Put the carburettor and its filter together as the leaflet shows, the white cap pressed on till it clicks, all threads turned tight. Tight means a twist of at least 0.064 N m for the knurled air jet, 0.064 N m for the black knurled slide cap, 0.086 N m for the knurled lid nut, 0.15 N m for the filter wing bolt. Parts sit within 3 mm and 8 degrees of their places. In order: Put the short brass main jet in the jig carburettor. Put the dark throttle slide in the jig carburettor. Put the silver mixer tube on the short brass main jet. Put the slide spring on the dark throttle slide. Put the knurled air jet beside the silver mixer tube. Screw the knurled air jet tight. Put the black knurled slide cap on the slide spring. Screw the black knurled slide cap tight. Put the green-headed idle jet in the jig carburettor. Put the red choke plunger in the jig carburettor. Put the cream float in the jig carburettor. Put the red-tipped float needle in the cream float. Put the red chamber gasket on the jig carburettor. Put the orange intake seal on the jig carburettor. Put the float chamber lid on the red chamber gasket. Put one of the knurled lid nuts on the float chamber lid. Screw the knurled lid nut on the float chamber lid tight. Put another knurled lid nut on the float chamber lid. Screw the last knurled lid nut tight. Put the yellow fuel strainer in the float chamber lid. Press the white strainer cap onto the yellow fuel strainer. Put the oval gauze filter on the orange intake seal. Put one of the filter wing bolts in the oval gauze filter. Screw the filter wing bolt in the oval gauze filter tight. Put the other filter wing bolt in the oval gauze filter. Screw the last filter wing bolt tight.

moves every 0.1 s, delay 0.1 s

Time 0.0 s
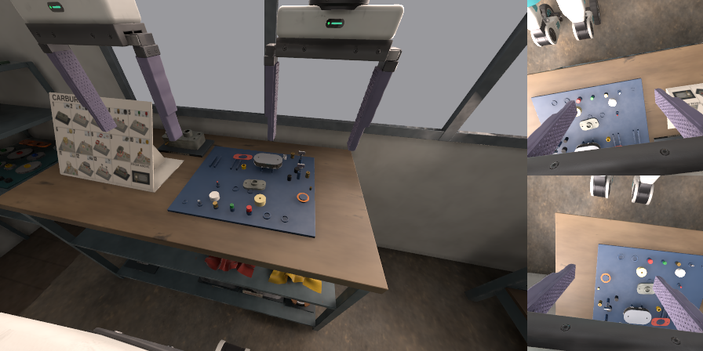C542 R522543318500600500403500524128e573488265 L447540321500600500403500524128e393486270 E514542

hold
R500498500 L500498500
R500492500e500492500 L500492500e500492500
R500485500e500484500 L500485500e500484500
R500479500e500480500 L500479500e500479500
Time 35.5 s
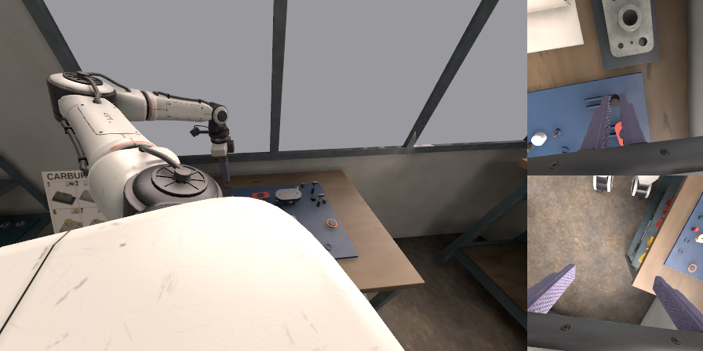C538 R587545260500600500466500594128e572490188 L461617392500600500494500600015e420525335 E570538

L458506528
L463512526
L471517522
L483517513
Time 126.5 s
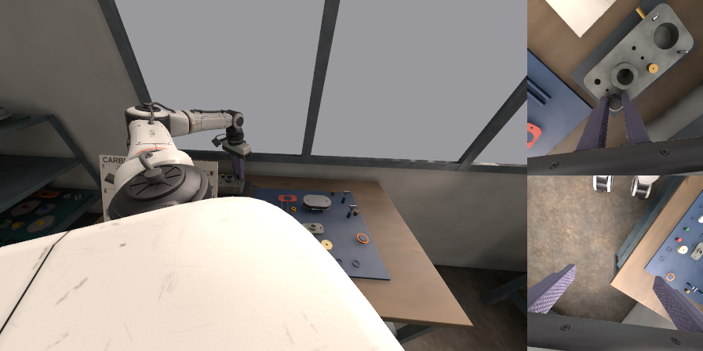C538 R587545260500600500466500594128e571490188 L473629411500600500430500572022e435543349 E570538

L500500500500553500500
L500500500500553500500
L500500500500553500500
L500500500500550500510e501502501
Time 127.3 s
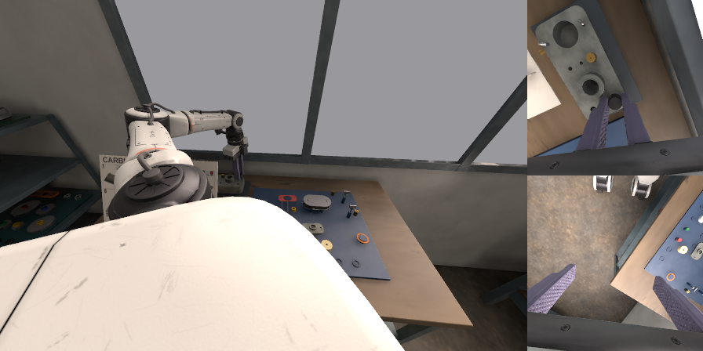C538 R587545260500600500466500594128e571490188 L473629411500600500535500594025e434543349 E570538

L500500500500448500500e500501499
L500500500500447500500
L500500500500447500500
L500500500500447500500
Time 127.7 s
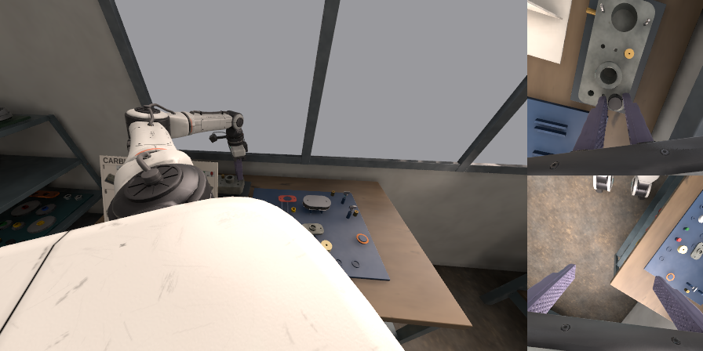C538 R587545260500600500466500594128e572490188 L473629411500600501458499591026e434544349 E570538

L500500500500446500500e501501501
L500500500500450500500
L500500500500470499500
L500500500500490499500
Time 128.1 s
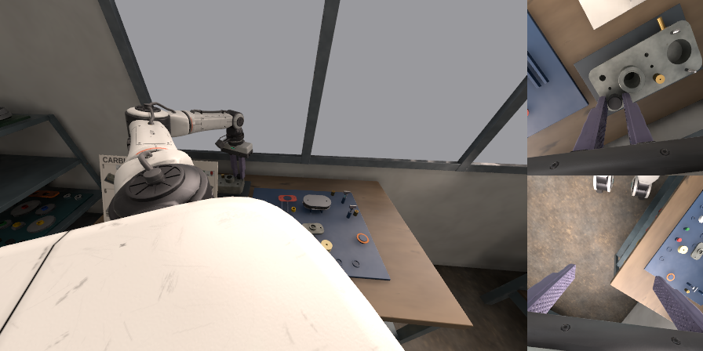C538 R587545260500600500466500594128e572490188 L473629411500600500408499538026e435543349 E570538

hold
L500500500500500500474
hold
hold
hold
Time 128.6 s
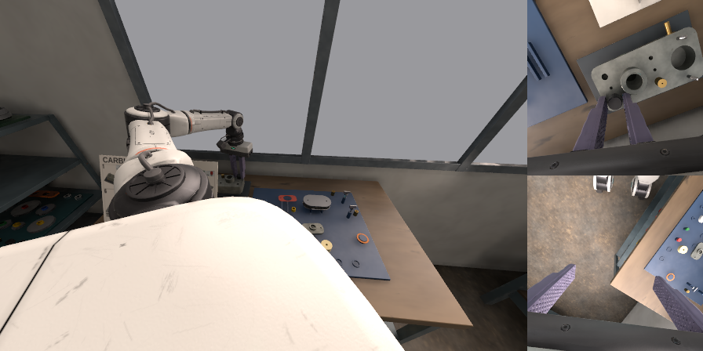C538 R587545260500600500466500594128e571490188 L474629411500600501406500534022e434543349 E570538

hold
hold
L500500500500523501500
L500500500500546501500
L500500500500552500500e500502499
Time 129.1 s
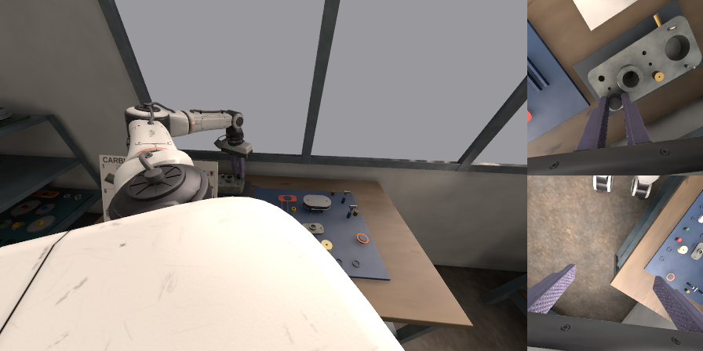C538 R587545260500600500466500594128e572490188 L474629411500600500417500556022e434543349 E570538

L500500500500553501500
L500500500500553501500
L500500500500553500500
L500500500500553500500e499503499
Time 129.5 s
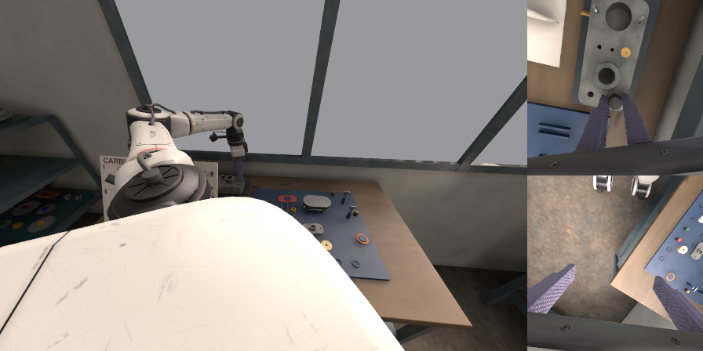C538 R587545260500600500466500594128e572490188 L474629411500600500484500599022e435543349 E570538

L500500500500550500510
L500500500500531500504
L500500500500507500500
L500500500500479500500
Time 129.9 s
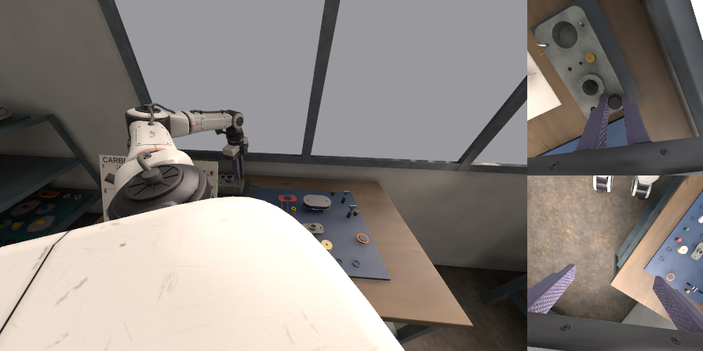C538 R587545260500600500466500594128e571490188 L474629411500600500541500591022e435543349 E570538

L500500500500456500500
L500500500500448500500
L500500500500447500500e501502501
L500500500500447500500
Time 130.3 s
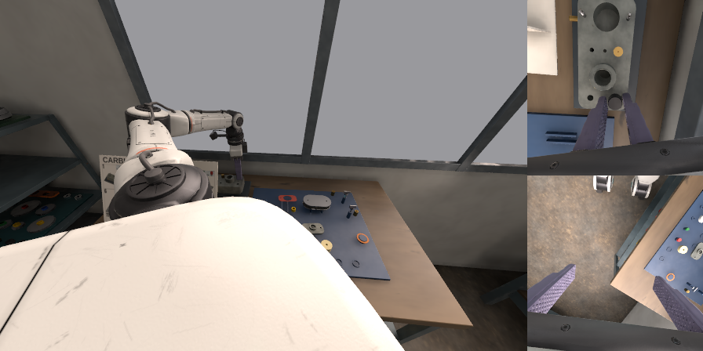C538 R587545260500600500466500594128e571490188 L474629411500600500478500598026e435543349 E570538

L500500500500446500500
L500500500500446500500
L500500500500451500500
L500500500500470500500
